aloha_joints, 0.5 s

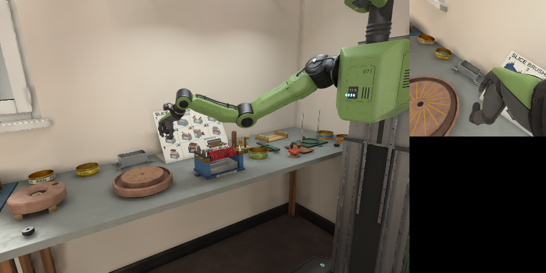R joints 40 42 69 -89 63, 566 -596 173, 15 -5 -99, 12 -99 6, 17, tips 17 24 106, 17 69 108, 6 43 74, -10 40 66. Torso joints 693. Base. Camera 937 387 438, -49 -83 -25, -85 52 -5
[0.705, 0.740, 1.208, -1.557, 1.106, 0.18, 0.017, 0.024, 0.106, 0.017, 0.069, 0.108, 0.006, 0.043, 0.074, -0.010, 0.040, 0.066, 0.693, 0.000, 0.000, 0.000]

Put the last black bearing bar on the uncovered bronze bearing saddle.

[0.706, 0.739, 1.206, -1.556, 1.105, 0.18, 0.017, 0.024, 0.106, 0.016, 0.069, 0.108, 0.006, 0.043, 0.074, -0.010, 0.040, 0.066, 0.693, -0.126, 0.002, -0.036]
